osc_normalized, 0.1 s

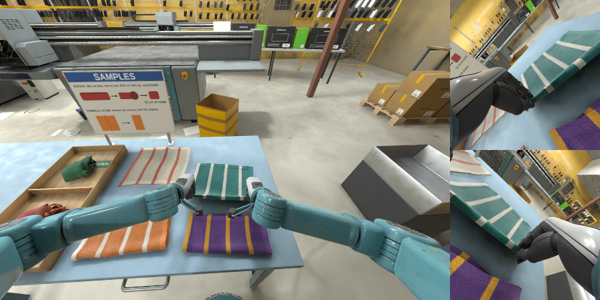R 449 -94 874, 16 -1 -99, 99 -5 16, 0, tips 15 37 125, 22 52 126, 6 50 125. L 464 129 873, 17 -1 -99, -98 5 -17, 0, tips 17 -37 124, 22 -51 126, 7 -50 125. Base. Head 0 42. Camera 147 0 1383, 74 0 -67, 0 -100 0

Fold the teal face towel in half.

[-0.069, 0.006, 0.011, 0.000, 0.000, 0.000, 1.00, 0.000, 0.000, 0.000, 0.000, 0.000, 0.000, 0.000, 0.000, 0.000, -0.069, 0.001, 0.008, 0.000, 0.000, 0.000, 1.00, 0.000, 0.000, 0.000, 0.000, 0.000, 0.000, 0.000, 0.000, 0.000, 0.000, 0.000, 0.000, 0.000, 0.000]
